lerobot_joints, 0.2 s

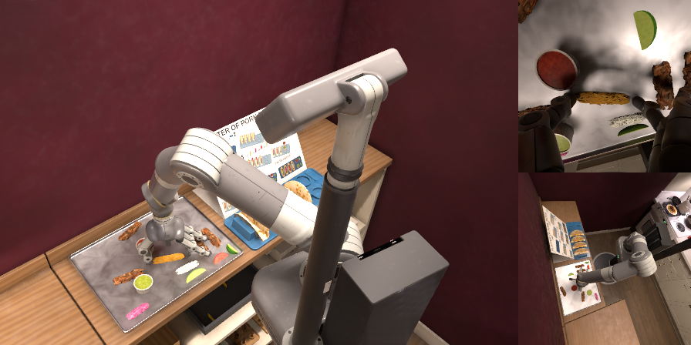R joints -60 47 -33 111 32 41 91, 481 276 906, 0 -1 -100, -21 -98 1, 99, tips 0 -62 176, 30 122 159, 0 60 178, -30 119 162. Torso joints 863. Base. Camera -422 524 2083, 63 -39 -67, -48 -87 5
{"j1.pos": -60.3, "j2.pos": 47.2, "j3.pos": -32.7, "j4.pos": 110.6, "j5.pos": 31.8, "j6.pos": 40.9, "j7.pos": 91.3, "grip.pos": 65, "thumb_x.pos": 0.0, "thumb_y.pos": -61.9, "thumb_z.pos": 175.8, "index_x.pos": 30.3, "index_y.pos": 122.3, "index_z.pos": 159.2, "middle_x.pos": 0.0, "middle_y.pos": 60.0, "middle_z.pos": 177.7, "ring_x.pos": -30.3, "ring_y.pos": 118.8, "ring_z.pos": 162.1, "t1.pos": 863.1, "forward.pos": 0.0, "left.pos": 0.0, "turn_left.pos": 0.0}

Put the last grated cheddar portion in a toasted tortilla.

{"j1.pos": -60.4, "j2.pos": 47.3, "j3.pos": -32.7, "j4.pos": 110.5, "j5.pos": 31.7, "j6.pos": 40.9, "j7.pos": 91.5, "grip.pos": 56, "thumb_x.pos": 0.0, "thumb_y.pos": -54.9, "thumb_z.pos": 175.8, "index_x.pos": 30.3, "index_y.pos": 125.2, "index_z.pos": 156.4, "middle_x.pos": 0.0, "middle_y.pos": 50.9, "middle_z.pos": 177.6, "ring_x.pos": -30.3, "ring_y.pos": 124.4, "ring_z.pos": 156.5, "t1.pos": 863.1, "forward.pos": 0.2, "left.pos": 0.0, "turn_left.pos": 0.0}
